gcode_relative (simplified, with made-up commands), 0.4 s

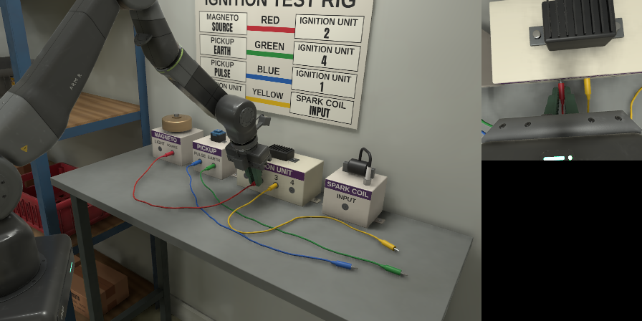R 625 276 50, 31 24 -92, 61 -79 0, 10. Camera 312 -665 496, 26 89 -37, 96 -27 2

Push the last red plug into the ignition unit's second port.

G91 G1 X4.2 Y3.0 Z0.7 A0.2 B-0.2 C0.0 S0.0
